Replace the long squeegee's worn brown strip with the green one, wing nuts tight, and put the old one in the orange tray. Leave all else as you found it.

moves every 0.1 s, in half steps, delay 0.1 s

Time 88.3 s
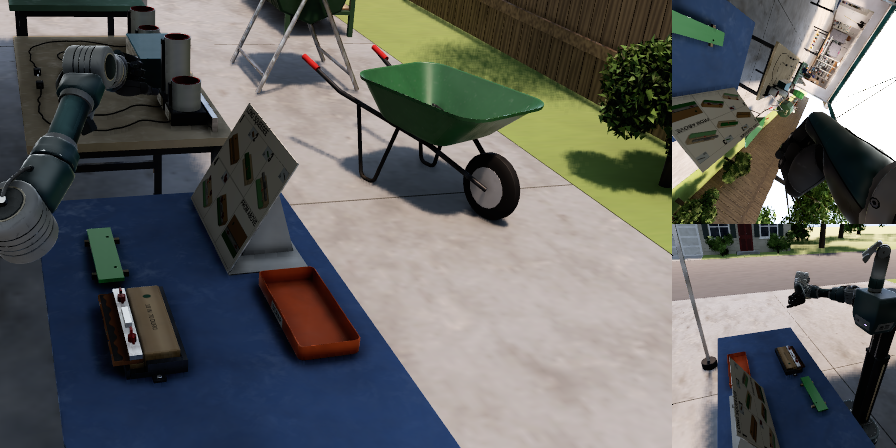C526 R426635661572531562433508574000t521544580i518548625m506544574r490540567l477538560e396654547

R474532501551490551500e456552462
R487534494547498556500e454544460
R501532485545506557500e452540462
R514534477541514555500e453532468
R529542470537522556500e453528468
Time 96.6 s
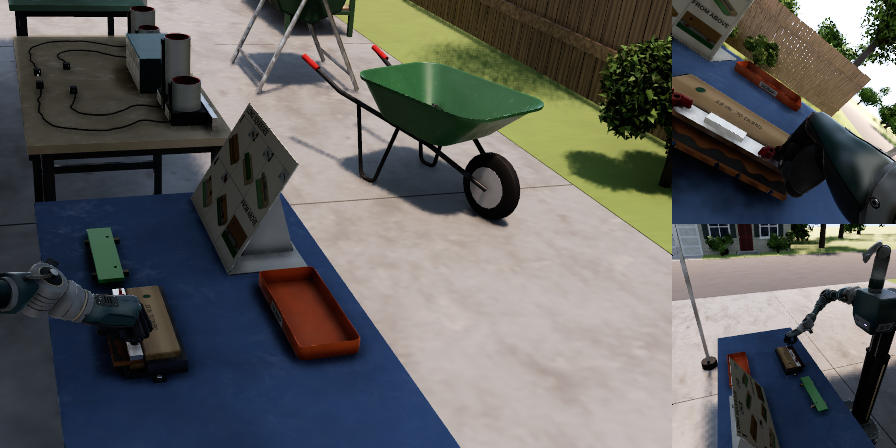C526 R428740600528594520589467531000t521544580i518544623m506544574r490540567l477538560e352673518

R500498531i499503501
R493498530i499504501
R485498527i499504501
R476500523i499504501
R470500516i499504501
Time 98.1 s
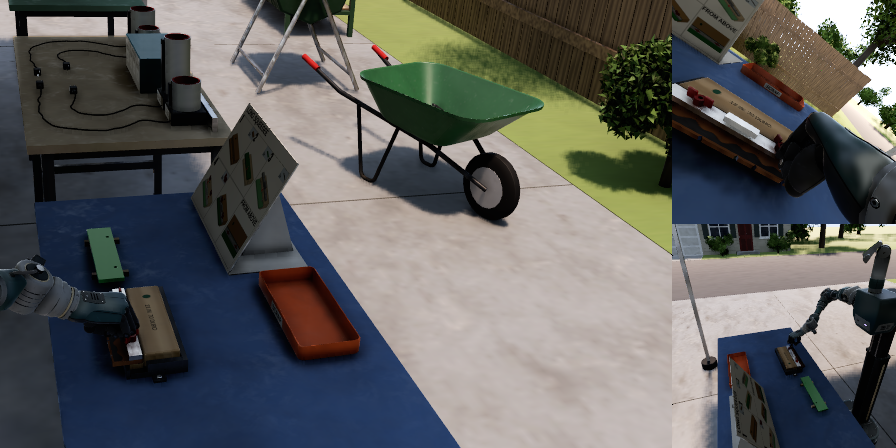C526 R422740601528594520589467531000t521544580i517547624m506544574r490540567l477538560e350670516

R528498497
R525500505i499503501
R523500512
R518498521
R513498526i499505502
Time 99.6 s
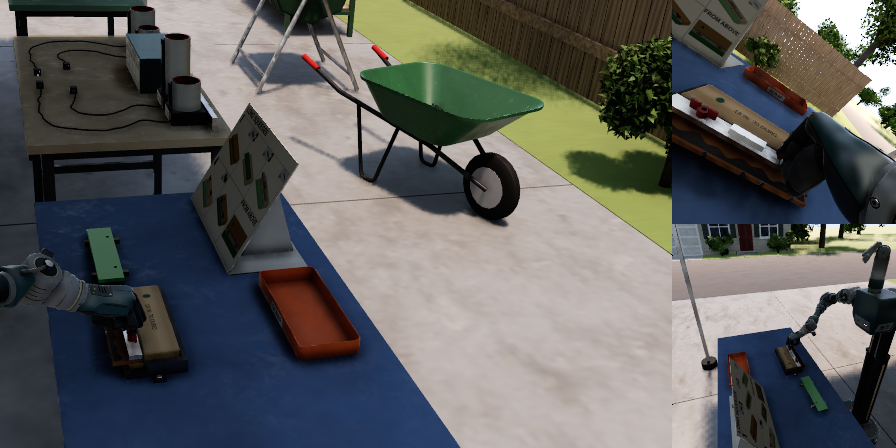C526 R423739608528594520589467531000t521544580i516553626m506544574r490540567l477538560e351678520

R491500473i500498499
R499500472i500497499
R510500469i500496499
R520500476i501496499
R526498485i500499500
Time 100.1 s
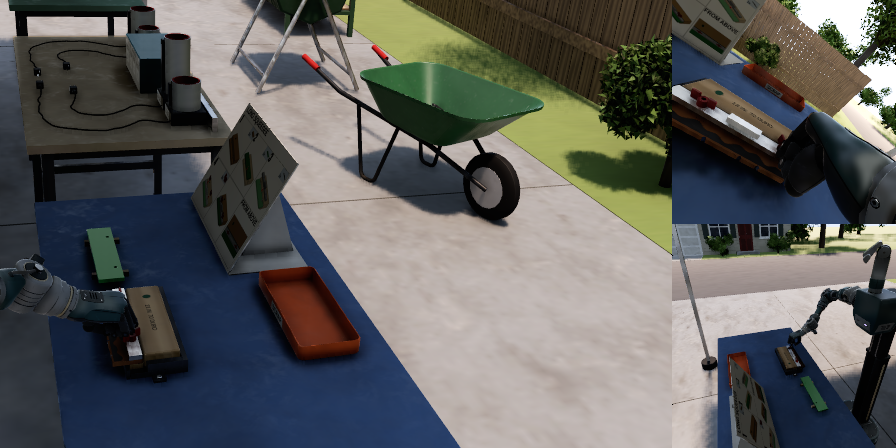C526 R421740602528594520589467532000t521544580i517548625m506544574r490540567l477538560e349671517

R527498493i500499500
R527498503
R526500509i499503501
R522500518
R515498524
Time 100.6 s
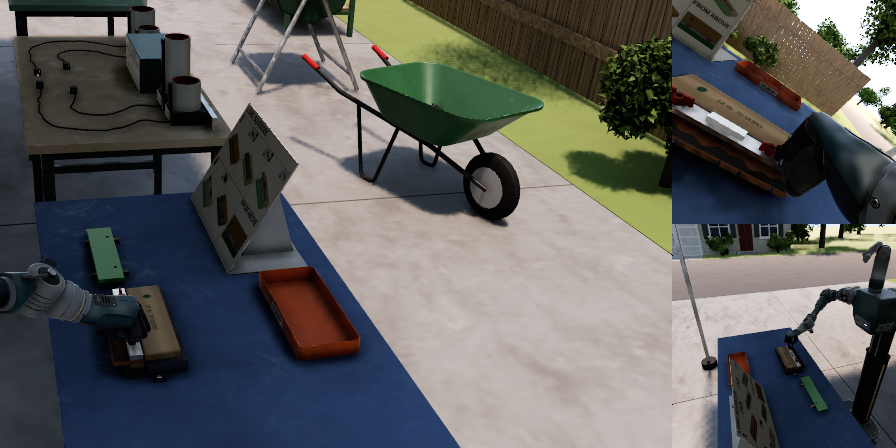C526 R428740600528594520589467531000t521544580i518543623m506544574r490540567l477538560e351672517

R508498519i499505502
hold
Ri499505501
hold
R497500505
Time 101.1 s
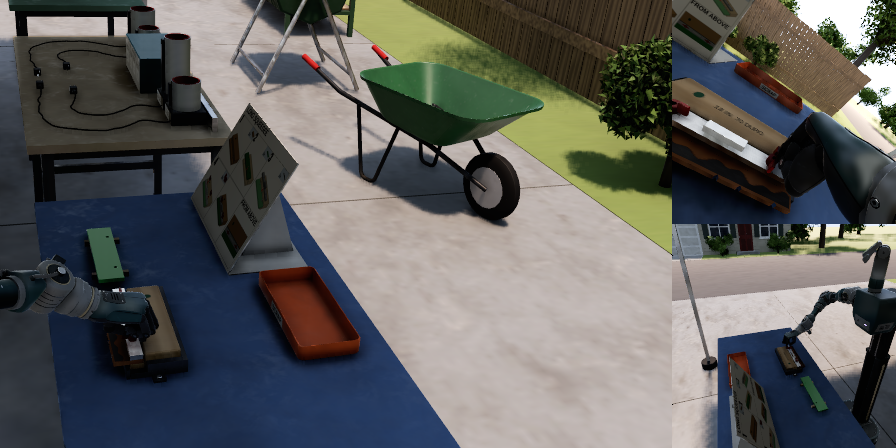C526 R430740603528594520589467531000t521544580i517548624m506544574r490540567l477538560e353675519

R496500513i499504501
R492498524e505512507
R487498527e503514507
R481500526i499505501e499514506
R475500519e494508501
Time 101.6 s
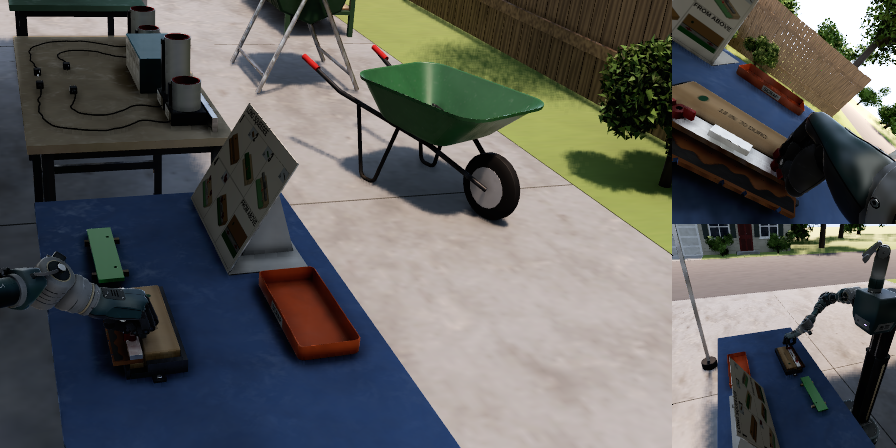C526 R429739606528594520589467531000t521544580i517548625m506544574r490540567l477538560e354678520

R472500512e491500498
R470502502
R470502493
R475502486i500501500
R480502479
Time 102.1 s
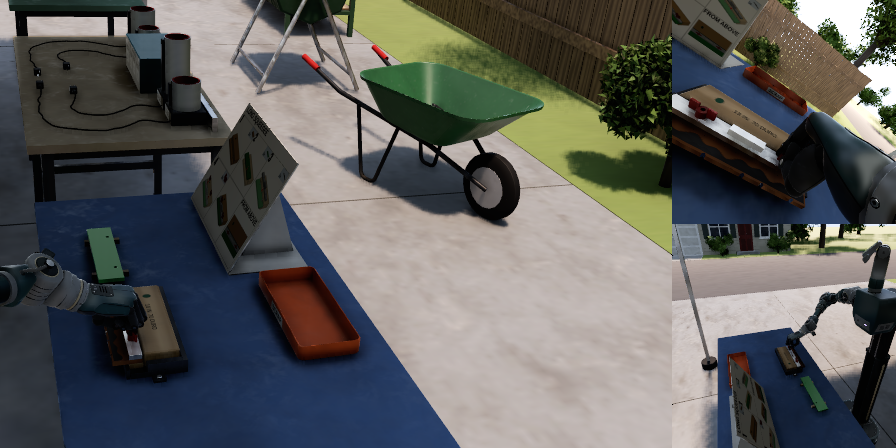C526 R423739608528594520589467531000t521544580i517551625m506544574r490540567l477538560e351678520

R489500476
R497500472i499500500
R507500474i499501500
R514500477i499501500
R523500483
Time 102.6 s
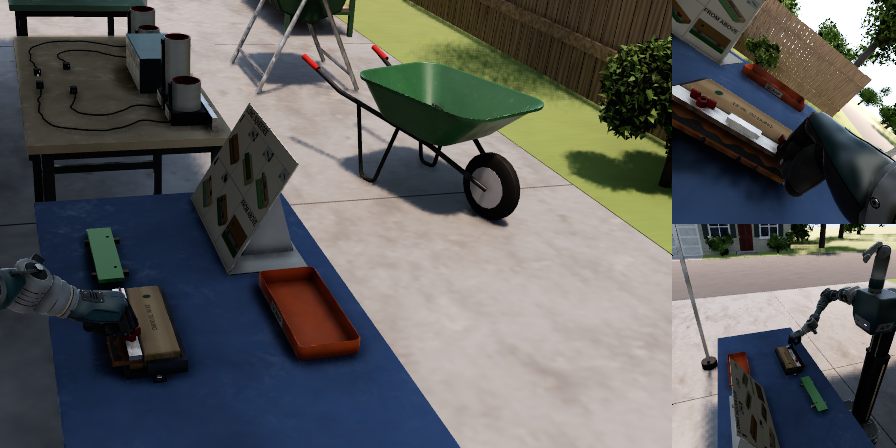C526 R421740602528594520589467532000t521544580i517548625m506544574r490540567l477538560e350671517

R526498489i499503501
R528498499
R526498507i499504501
R523498516i499505502
R517500523
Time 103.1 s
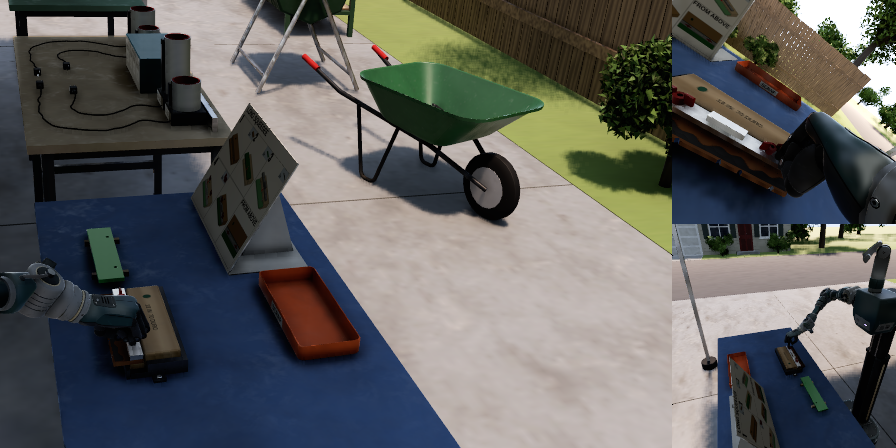C526 R427740600528594520589467531000t521544580i518545624m506544574r490540567l477538560e352671517

R507498527
R500498531i499505502
R491498530
R481500528i499504501
R474502523
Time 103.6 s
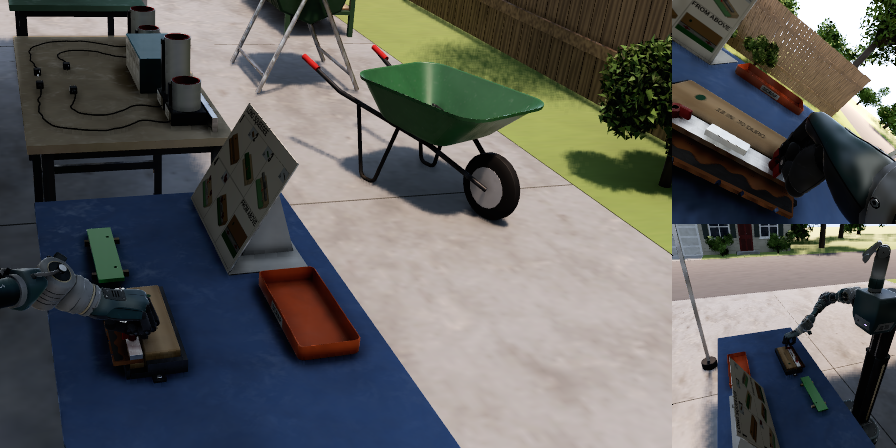C526 R430739605528594520589467531000t521545580i517550625m506544574r490540567l477538560e354677520

R472502513i500499500
R470500504
R471498497i501495499
R482484499
R495466507i500496499
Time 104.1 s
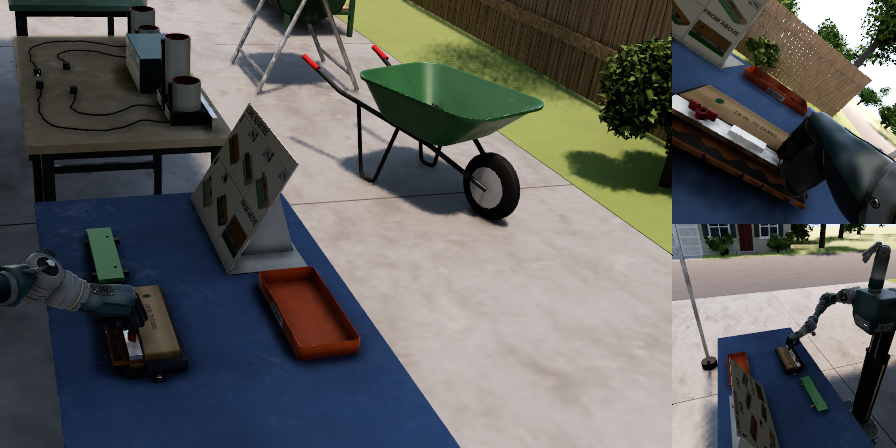C526 R423739608528594520589467531000t521544580i517552626m506544574r490540567l477538560e351679520

R501464524i500499500e519492503
R496472544
R488484565
R485494580
R482498589
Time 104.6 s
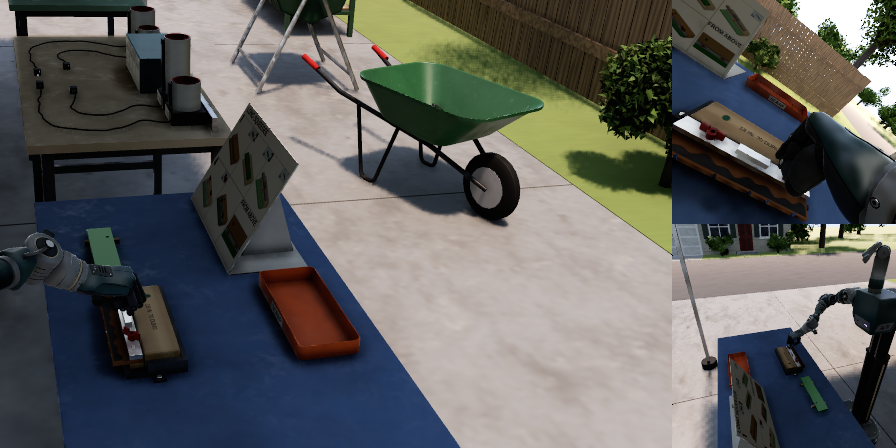C526 R422732616528594520589467531000t521544580i517547624m506544574r490540567l477538560e355683523

R483498591
R483500583e515568568
R484500568e513550559
R487498549e510534543
R491498536e506522531
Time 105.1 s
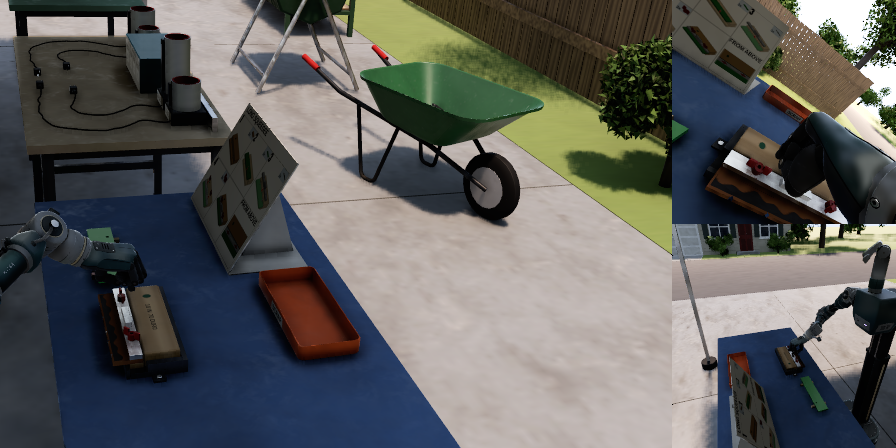C526 R418732638528594520589467531000t521544580i517547624m506544574r490540567l477538560e358703541

R494500520e503510516
hold
R498500500
hold
hold
hold
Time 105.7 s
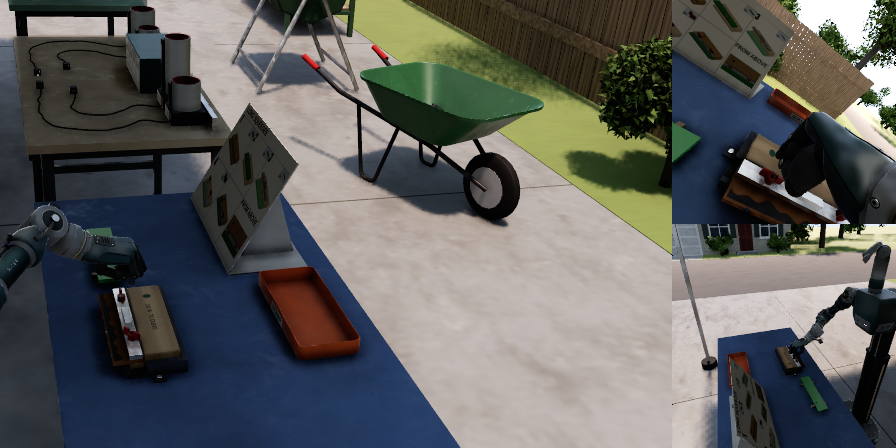C526 R417732643528594520589467531000t521544580i517547624m506544574r490540567l477538560e359707546

R496514501
R496528501500502498500
R496534501
R494528501
R487518505
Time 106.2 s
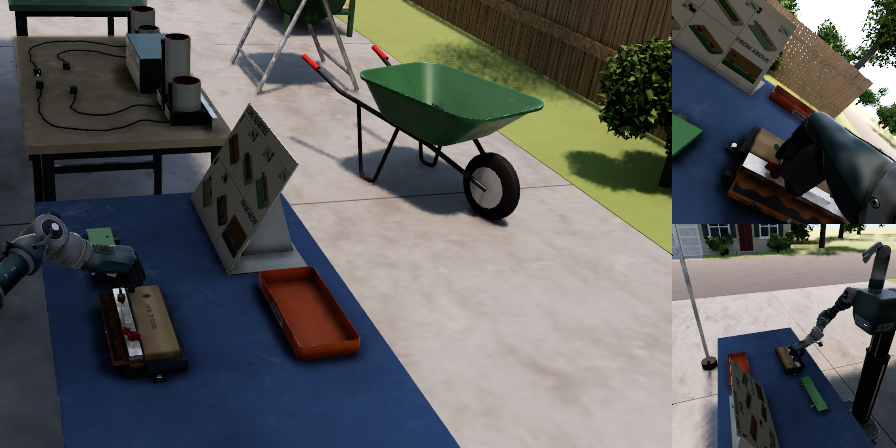C526 R417738643529594519589466531000t521544580i517547624m506544574r490540567l477538560e357708546

R478506510
R471500510
R470498504
R473498495
R473500487
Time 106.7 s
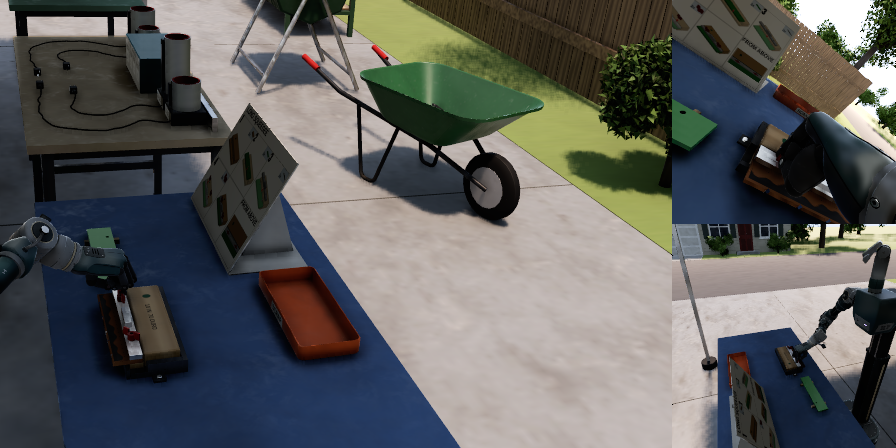C526 R412739644529594520589466531000t521544580i517549625m506544574r490540567l477538560e353710547

R480500479i500498499
R487500476
R495498474i500498499e503476471
R505498473e507472472
R514500477i500501500
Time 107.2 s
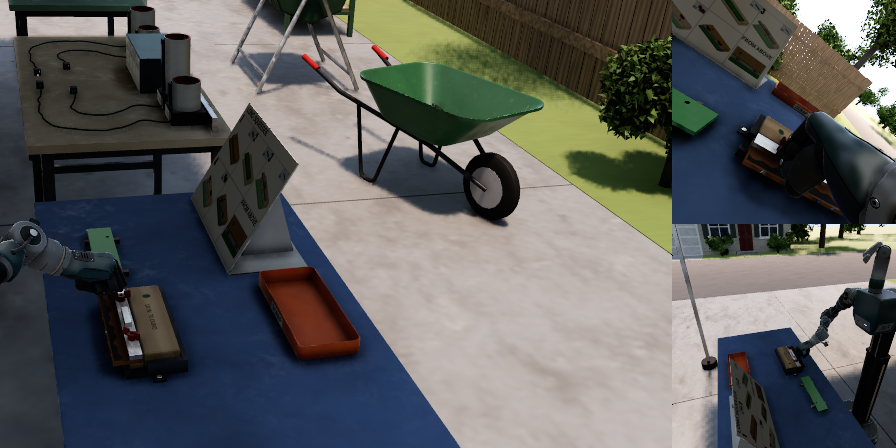C526 R408739638529594520589466531000t521544580i518546624m506544574r490540567l477538560e351707541

R521500482
R524500489
R528498497
R526498507
R523498516
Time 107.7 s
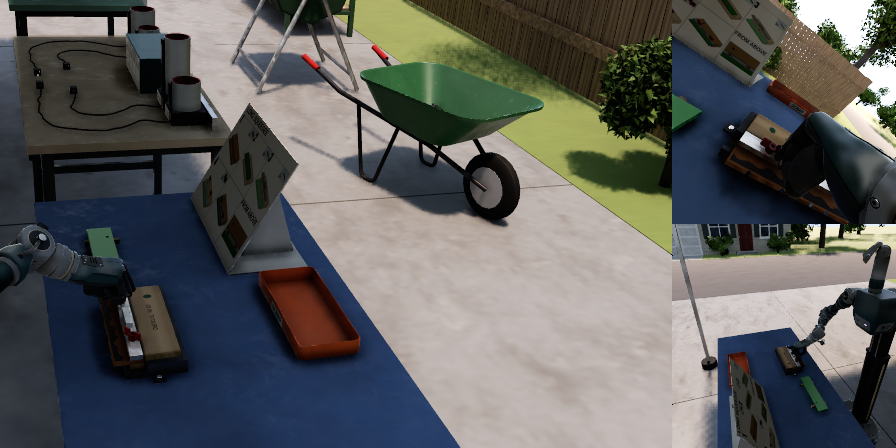C526 R414740635529594520589466531000t521543580i518543623m506544574r490540567l477538560e353703538

R519498523i499504502
R511498526i499505502
R501498528i499505502
R491498530i499507502
R483500528i499506502
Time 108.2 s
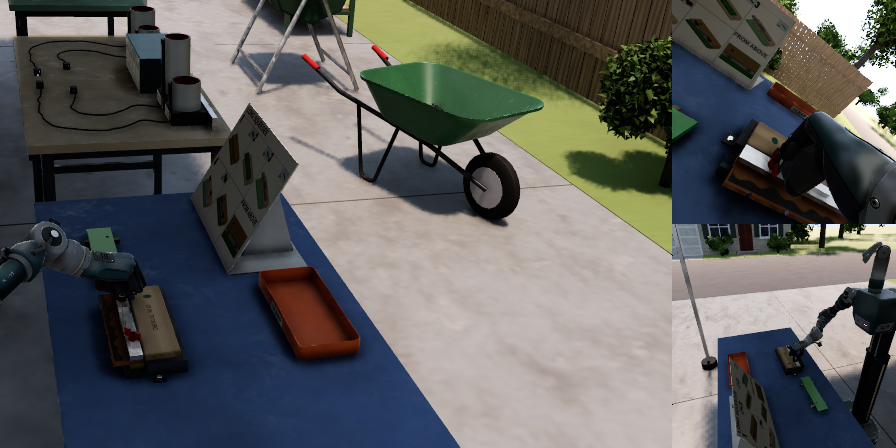C526 R418739640529594519589466531000t521544580i517548625m506544574r490540567l477538560e356707543

R475500521i499504501
R472500513i499503501
R471500506
R471500497i500499500
R473500489i500499500e491490483
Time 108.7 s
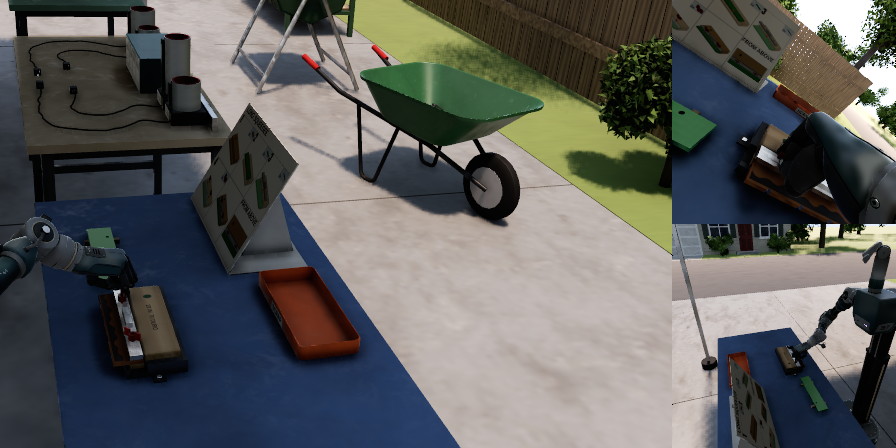C526 R412739644529594520589466531000t521544580i516554626m506544574r490540567l477538560e354710547

R478500482
R485500476i500497499
R493500475i501496499
R503500471i501495498
R515500471i501494498
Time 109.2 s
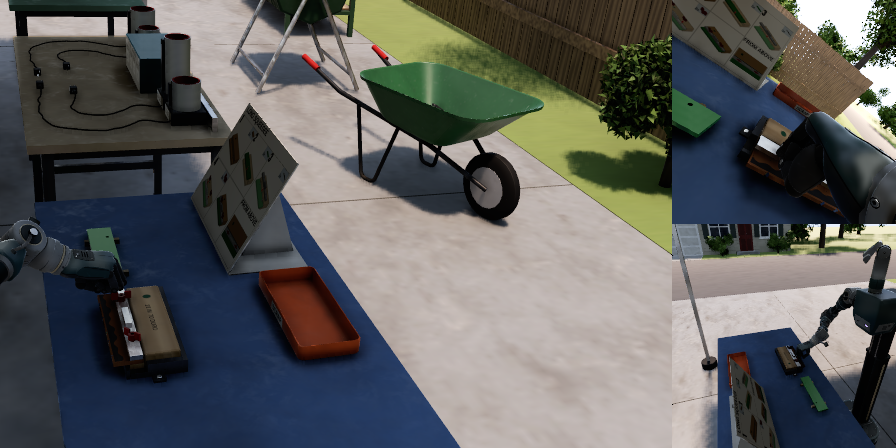C526 R408739640529594520589466531000t521544580i517551626m506544574r490540567l477538560e351707542

R522500475i500495498
R524500487
R526498497i499503501
R525498505i499505502
R525498514
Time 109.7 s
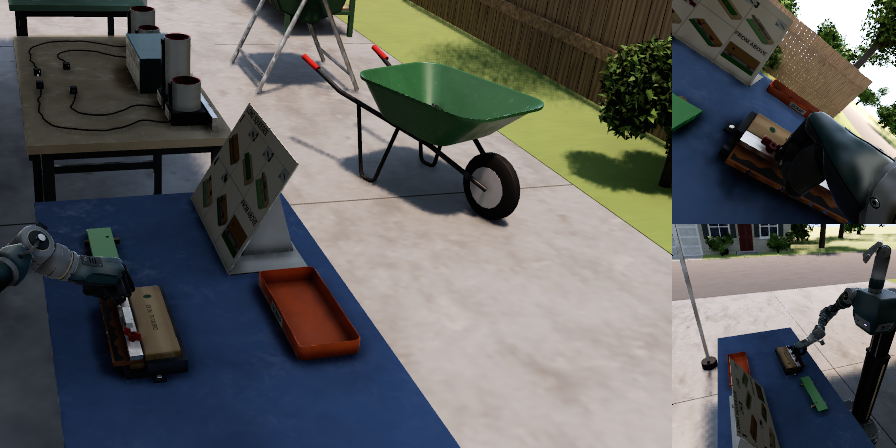C526 R414740635529594520589467531000t521544580i518543623m506544574r490540567l477538560e353703538

R520498521i499503501
R511498526i499504501
R501500528i499505501
R495498529i499506502
R487498527i499506502e506512519
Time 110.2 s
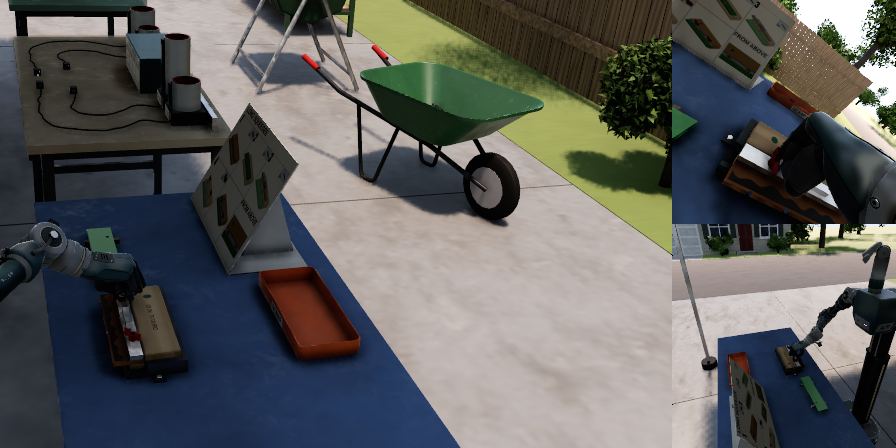C526 R418739640529594519589466531000t521544580i517548624m506544574r490540567l477538560e356707543

R478500525i499502501e501510514
R472500515i499503501
R469500508
R469500498i500498499
R472500491i500496499
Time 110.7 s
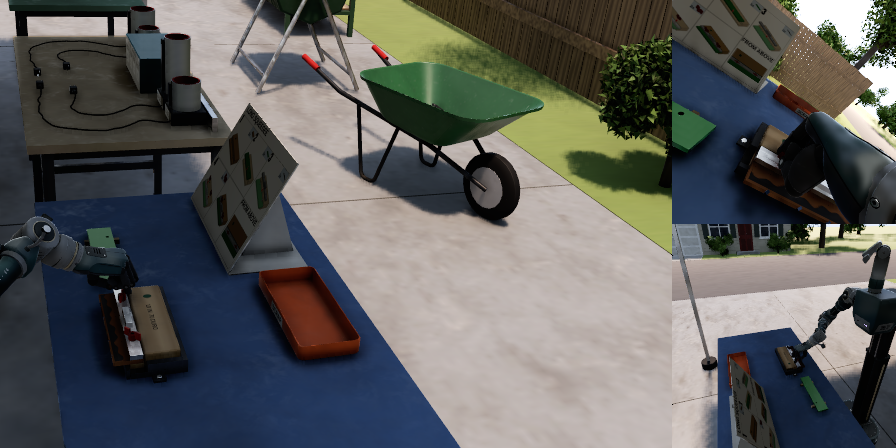C526 R412739644529594520589466531000t521544580i516556627m506544574r490540567l477538560e355710547

R479500484i501494499
R484500479i501493498
R493500473i501493498
R501500471i501493498
R511500471
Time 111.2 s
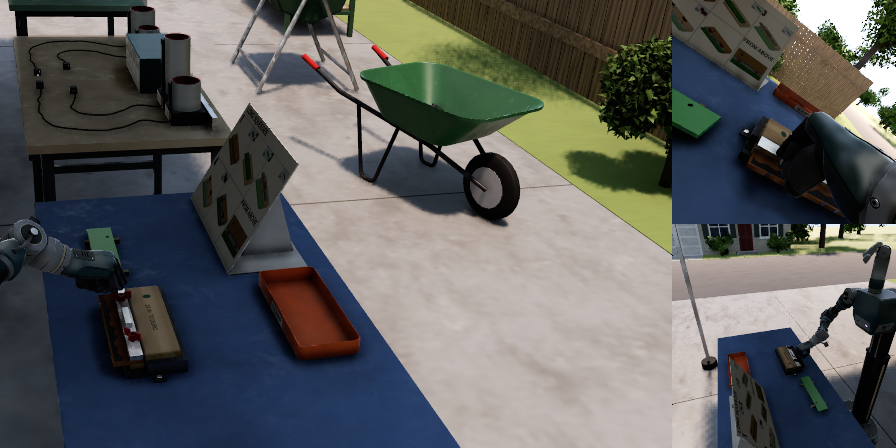C526 R408739640529594520589466531000t521544580i517551625m506544574r490540567l477538560e351707542

R518500476i501495498
R523500483
R527498493
R527498503i499504502
R526498509
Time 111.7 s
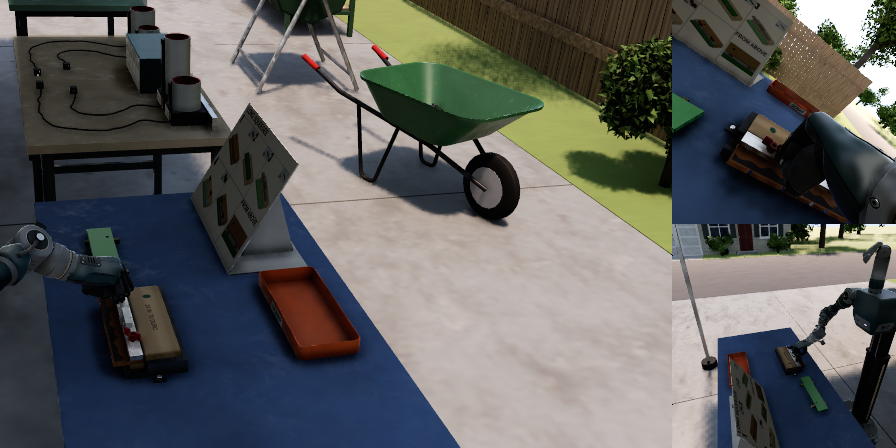C526 R413739635529594520589466531000t521544580i519541622m506544574r490540567l477538560e352703538

Ri498506502
R507500505
Ri499505502
Ri498506502
Ri499505502
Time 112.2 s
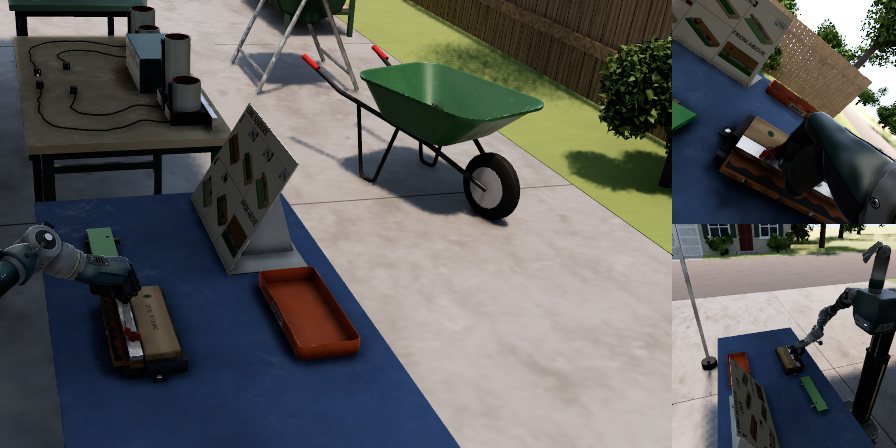C526 R416739636529594520589466531000t521544580i518546624m506544574r490540567l477538560e354704539

R501498504
R505498513i499504501
R508500521e516506517
R503500528
R497500529i499505501
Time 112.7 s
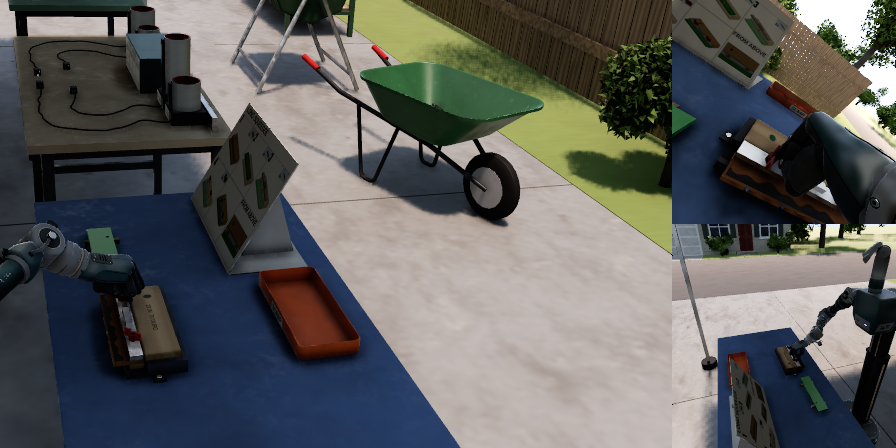C526 R417739638529594519589466531000t521544580i517546624m506544574r490540567l477538560e356705541

R487500527
R481500526i499506501
R473502519
R470502512i499505501
R468502502
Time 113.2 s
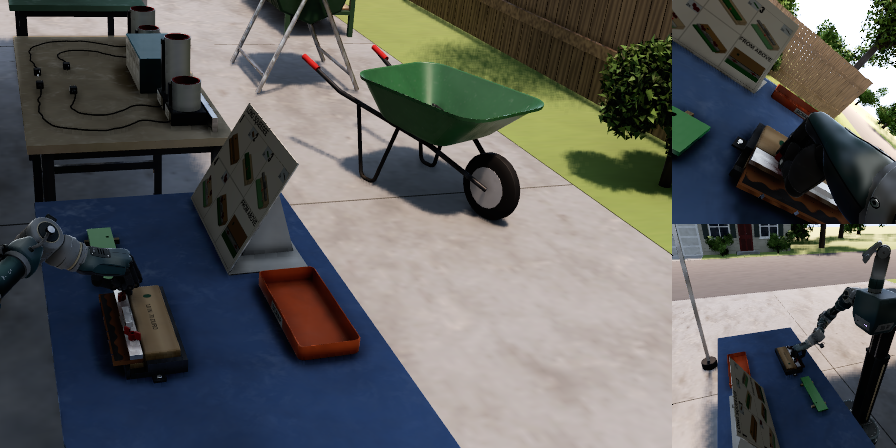C526 R414739644529594520589466531000t521544580i517550625m506544574r490540567l477538560e356709546

R470502493
R473502485i499501500
R480502479
R489500476
R497500472i499500500
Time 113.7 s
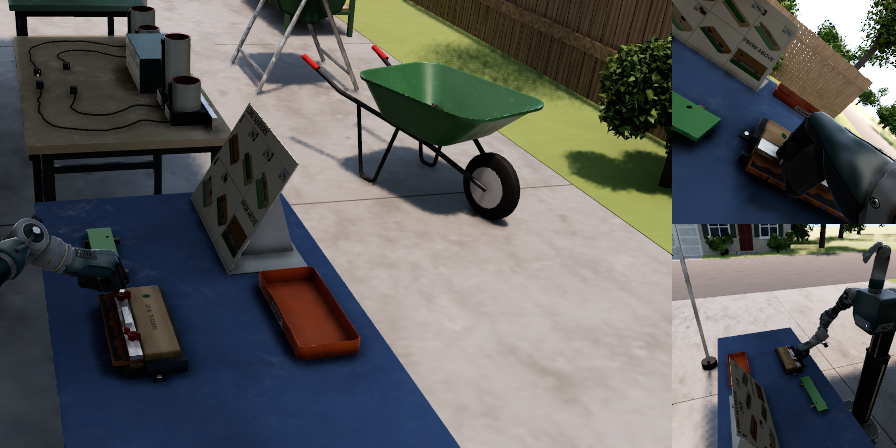C526 R408739641529594520589466531000t521544580i517551625m506544574r490540567l477538560e352708543

R507500472
R514498475i500499500
R523500481
R527500491e517484493
R529500501
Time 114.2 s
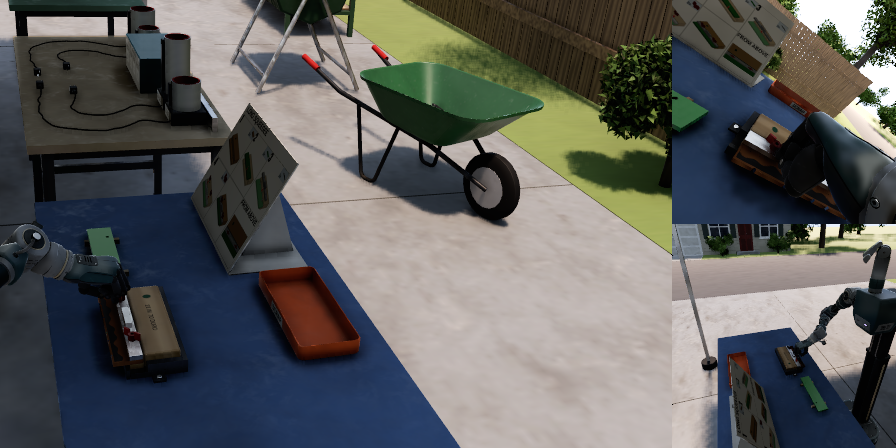C526 R411739635529594520589466531000t521544580i517546624m506544574r490540567l477538560e352704538

R526498509
R521498516
R517498523i499504501
R508500529
R502500530i499505502
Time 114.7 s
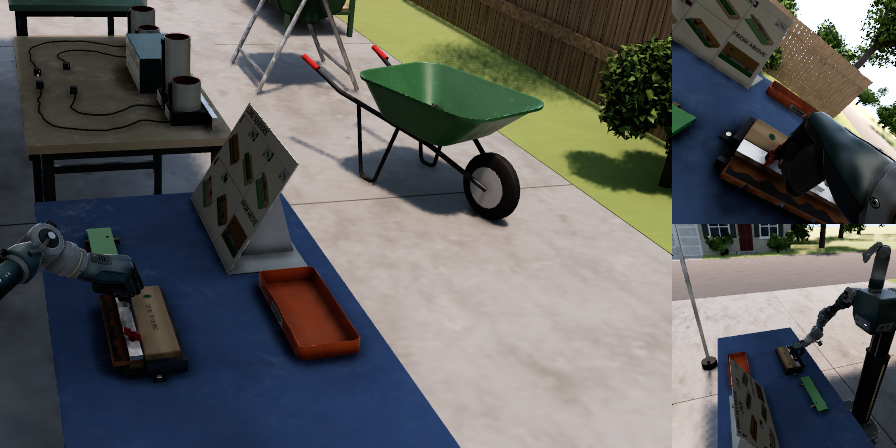C526 R417739638529594520589466531000t521544580i518546624m506544574r490540567l477538560e356704541

R491500528i499505502
R483500528500500500500i499505502
R473502528i499502500
R471502520i500499499
R469500506i500497499
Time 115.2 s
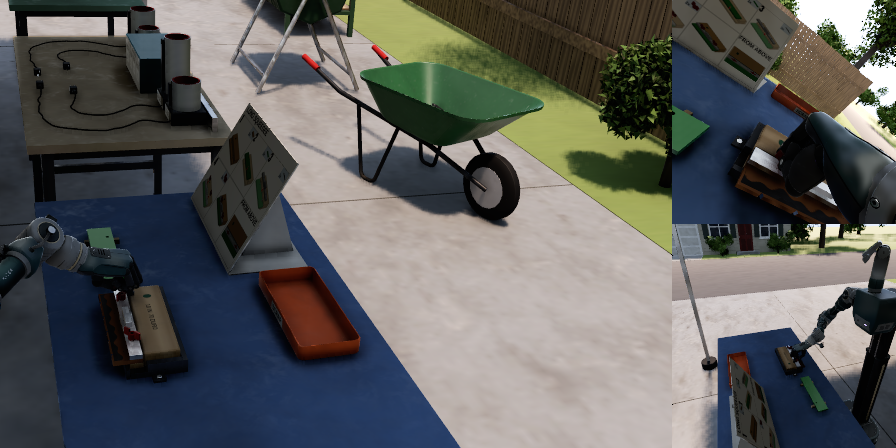C526 R414739644529594519589466531000t521545580i517552626m506544574r490540567l477538560e356709546

R471496495
R483480497
R498464502498496502500i500501500e524486497
R507464503491486508500e546472493
R510470498484478513500e554460486
